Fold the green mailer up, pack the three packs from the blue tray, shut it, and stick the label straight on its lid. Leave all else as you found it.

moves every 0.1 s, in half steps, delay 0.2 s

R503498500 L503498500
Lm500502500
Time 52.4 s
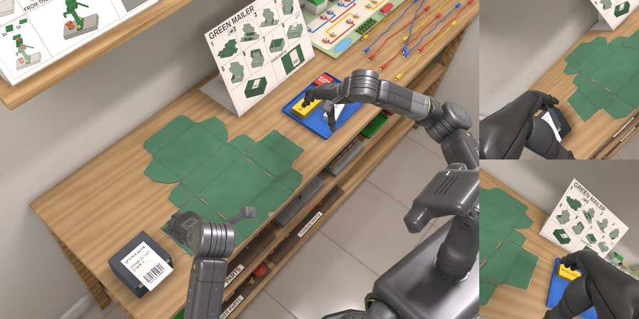C553 R560759483500600500440500580096t515488623i521606624m504606625r487607622l472604602e645746466 L476756379500600500560500420096t515512623i521394624m504394625r487393622l472396602e484752296

Li498500500m500519499r500511501l500502501
Li496500500m500544485r500542494l502524507
Li495500500m501555462r502563467l506554496
Lm502541456r503550448l507561468
Li498500500m502517469r502523457l505538455
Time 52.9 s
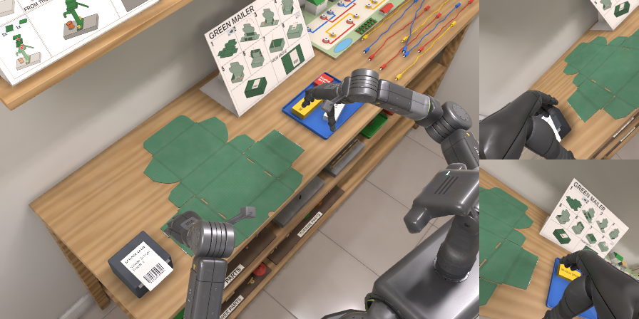C553 R560759483500600500440500580096t515488623i521606624m504606625r487607622l472604602e645746466 L476756379500600500560500420080t515512623i517394624m504439609r488438613l474424609e484752296

Lm501504488l501510466
Lm500501494l500499484
Lm500500496r500500498
Rm500498500 Lr500499496l501500496
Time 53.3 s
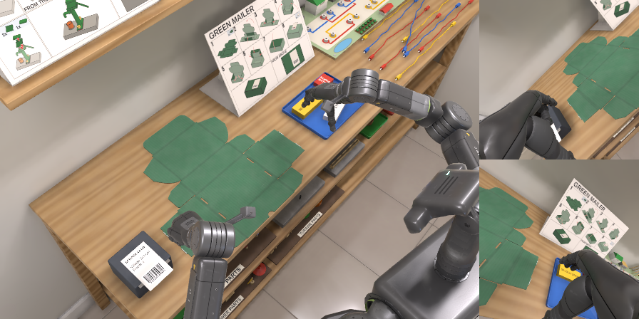C553 R560759483500600500440500580096t515488623i521606624m504606625r487607622l472604602e645746466 L476756379500600500560500420072t515512623i515395624m506457578r490461570l478461563e484752296

Ri498500500m500481499r500489501l500498501
Ri496500500m500456485r500458494l502476507 Lr500500498l500500499
Ri495500500m502445462r502437467l506446496 Lr500500499
Rm502459456r503450448l507439468
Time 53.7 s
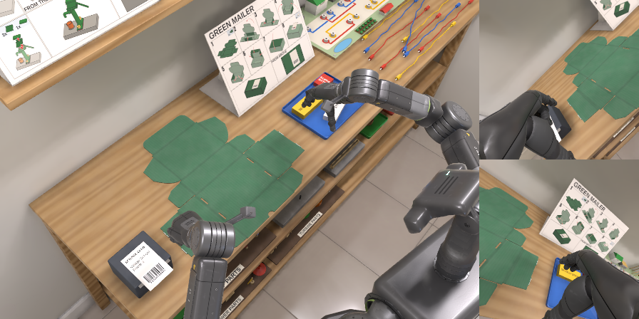C553 R560759483500600500440500580091t515488623i519605624m504583622r487590622l472597606e645746466 L476756379500600500560500420072t515512623i515394624m506456575r490460567l479461559e484752296

Ri498500500m502483469l505462455
Rl501489465
Rm500499494l500500486
Rm500500496r500500495l501500495
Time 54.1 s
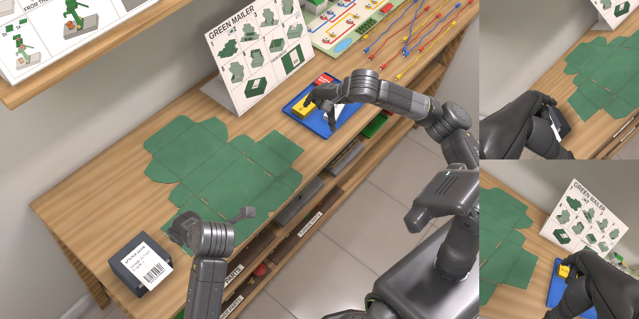C553 R560759483500600500440500580071t515488623i516605624m506544579r490540571l479538566e645746466 L476756379500600500560500420072t515512623i515394624m506456575r490460566l478461559e484752296

Rl501501496 L516498510500510500500t500497501i500503501m500500499
Rr500501497l500501497 L535498528500524500500t500492502i500508502m500500497r500499498l501499499
L554498544500534500500t500498501i500502501m500500499r500499500l501500500
L560500549500538500500t500499500i500501500m500500501
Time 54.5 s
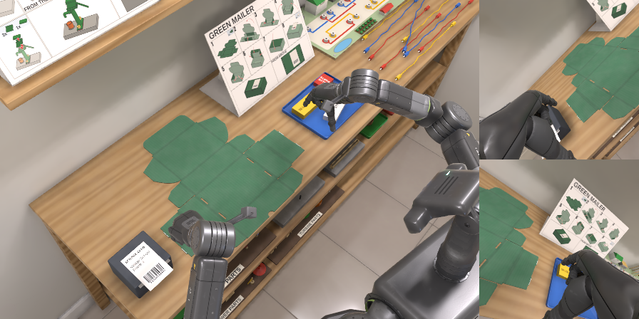C553 R560759483500600500440500580072t515488623i515605624m506544575r490540566l479539560e645746466 L480756383500600500552500414064t515507624i515400625m506456573r490460565l479461559e483753298

L560500549500538500500r500500501
L560500549500540500500t500499500i500501500
L559500550500538500500t500498500i500501500
L557500549500538500500i500502500
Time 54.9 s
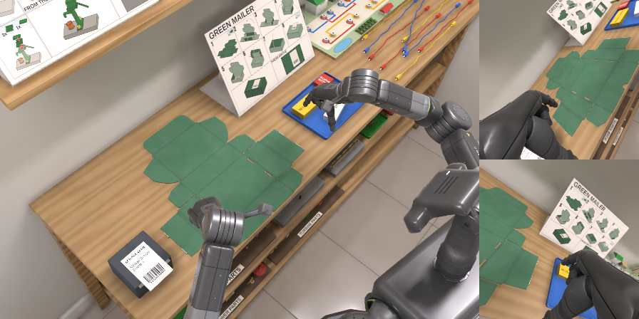C553 R560759483500600500440500580072t515488623i515605624m506544575r490540566l479539560e645746466 L489756391500600499531499405065t515508624i515399625m506456574r490460566l479461559e482755308

L559500547502538499500t500496501i500504501
L559500547503540500500t500498500i500502500
L559500550503540500500t500497501i500503501
L559500550500538500500t500492501i500508501m500500498r500500498l500500499
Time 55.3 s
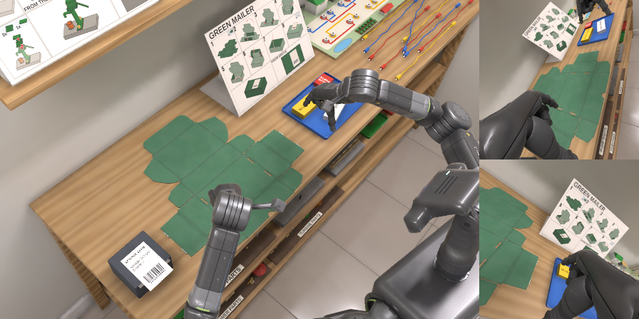C553 R560759483500600500440500580072t515488623i515605624m506544575r490540566l479539560e645746466 L502757402500600500502500400060t515504625i516403626m506456575r490460566l479461559e482758320

L557500549500538500500t499500500i500501500m500500499r500500499l500500501
L558502546500538500500t500492501i500508501m500500499r500500499l500500499
L558500546502538499500t500502499i500498499m500500501r500500501l500500501
L558500546500538500500t500498500i500503500
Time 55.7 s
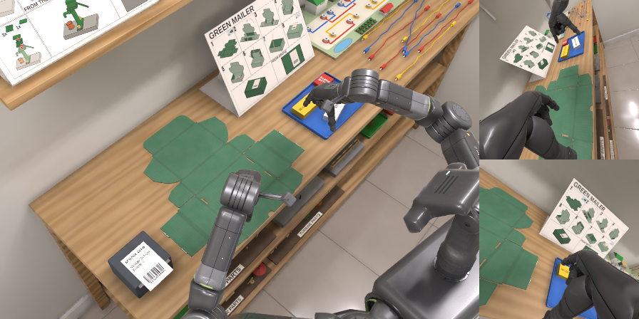C553 R560759483500600500440500580072t515488623i515605624m506544575r490540566l479539560e645746466 L513757412500600500476500403051t515499626i516409627m506456573r490460565l479461559e483759333

L546500537500530500500t500486500i500515500m500500498r500500498l500499498
Lt500501500i499500500m500500501r500501500l501500500
L505498503t500491500i500508500m500500499r500500499l500500499
Lt500508499i500489499m500500501r500500501l500500501
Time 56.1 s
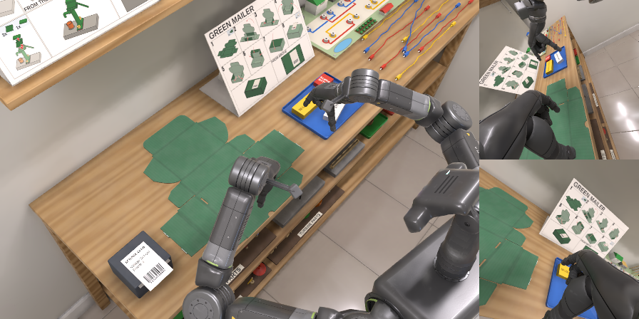C553 R560759484500600500440500580072t515488623i515605624m506544575r490540566l479539560e645746466 L520758418500600499461499408040t515492626i515417627m506456573r490460565l479461558e486759343

hold
Lm500500501r500500501
R502498499
hold
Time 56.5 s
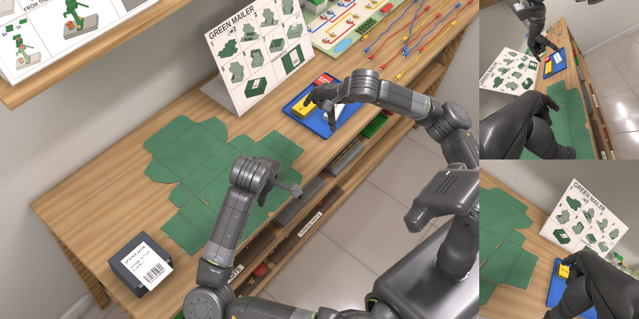C553 R560759483500600500440500580072t515488623i515605624m506544575r490540566l479539560e645746466 L520758418500600500461500408052t515499625i515407626m506456574r490460566l478461559e486759343

L502496496
hold
hold
hold
hold
